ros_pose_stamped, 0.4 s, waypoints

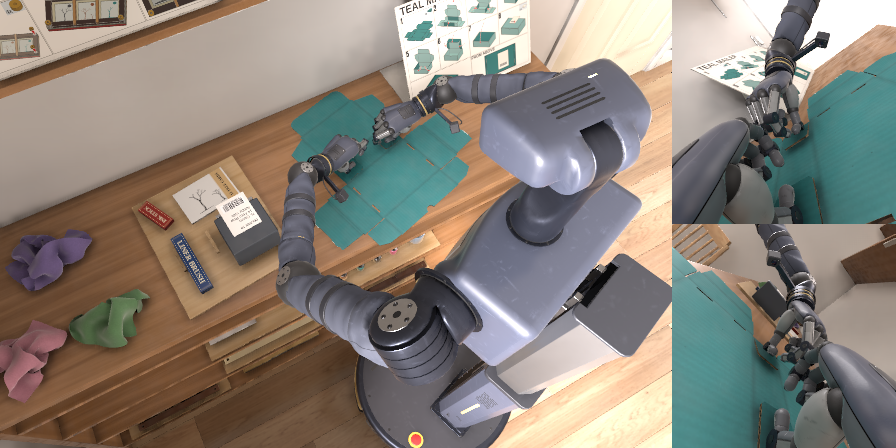R 516 -233 21, 30 44 -85, 15 86 49, 11, tips 17 28 105, 18 65 107, 7 43 71, -10 41 63, -21 40 57. L 525 -153 21, 2 -50 -87, -3 87 -50, 11, tips 17 -28 105, 18 -65 107, 6 -44 72, -10 -41 63, -21 -40 57. Base. Camera 20 421 1171, 32 -31 -90, -71 -70 -1
right_pose: {position: {x: 0.5164, y: -0.2333, z: 0.0207}, orientation: {x: 0.111, y: 0.955, z: 0.243, w: 0.127}}
right_gripper: {position: 0.0107}
right_thumb: {thumb_x: 0.0165, thumb_y: 0.0280, thumb_z: 0.1051}
right_index: {index_x: 0.0177, index_y: 0.0645, index_z: 0.1067}
right_middle: {middle_x: 0.0065, middle_y: 0.0431, middle_z: 0.0714}
right_ring: {ring_x: -0.0096, ring_y: 0.0407, ring_z: 0.0633}
right_little: {little_x: -0.0213, little_y: 0.0397, little_z: 0.0573}
left_pose: {position: {x: 0.5254, y: -0.1534, z: 0.0209}, orientation: {x: -0.016, y: 0.966, z: -0.257, w: 0.006}}
left_gripper: {position: 0.0114}
left_thumb: {thumb_x: 0.0170, thumb_y: -0.0276, thumb_z: 0.1050}
left_index: {index_x: 0.0180, index_y: -0.0646, index_z: 0.1069}
left_middle: {middle_x: 0.0062, middle_y: -0.0435, middle_z: 0.0716}
left_ring: {ring_x: -0.0096, ring_y: -0.0406, ring_z: 0.0630}
left_little: {little_x: -0.0213, little_y: -0.0395, little_z: 0.0571}
base: {forward: 0.0000, left: 0.0000, turn_left: 0.000}

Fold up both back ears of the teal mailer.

right_pose: {position: {x: 0.5131, y: -0.2367, z: 0.0275}, orientation: {x: 0.111, y: 0.957, z: 0.236, w: 0.124}}
right_gripper: {position: 0.0209}
right_thumb: {thumb_x: 0.0170, thumb_y: 0.0185, thumb_z: 0.1077}
right_index: {index_x: 0.0167, index_y: 0.0744, index_z: 0.1077}
right_middle: {middle_x: 0.0065, middle_y: 0.0434, middle_z: 0.0742}
right_ring: {ring_x: -0.0096, ring_y: 0.0406, ring_z: 0.0660}
right_little: {little_x: -0.0212, little_y: 0.0393, little_z: 0.0591}
left_pose: {position: {x: 0.5227, y: -0.1503, z: 0.0278}, orientation: {x: -0.016, y: 0.968, z: -0.249, w: 0.005}}
left_gripper: {position: 0.0218}
left_thumb: {thumb_x: 0.0163, thumb_y: -0.0184, thumb_z: 0.1080}
left_index: {index_x: 0.0163, index_y: -0.0749, index_z: 0.1074}
left_middle: {middle_x: 0.0062, middle_y: -0.0438, middle_z: 0.0740}
left_ring: {ring_x: -0.0097, ring_y: -0.0406, ring_z: 0.0652}
left_little: {little_x: -0.0214, little_y: -0.0395, little_z: 0.0598}
